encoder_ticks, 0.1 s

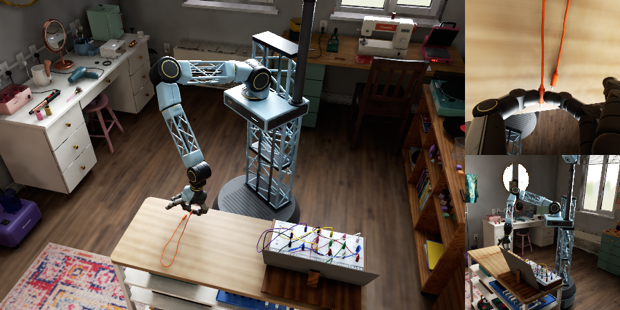R joints 9 70 43 111 87 -50 -29, 616 212 42, 13 -16 -98, 58 -79 21, 5, tips 0 -16 158, 30 113 166, 0 11 160, -30 112 168. Torso joints 619. Base. Camera 1189 1318 1410, -46 -62 -63, -80 60 0
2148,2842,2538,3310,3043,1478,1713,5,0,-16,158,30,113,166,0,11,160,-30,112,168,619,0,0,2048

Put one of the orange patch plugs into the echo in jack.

2152,2832,2543,3315,3054,1475,1706,0,0,-11,155,30,106,170,0,3,155,-30,115,165,619,0,0,2048
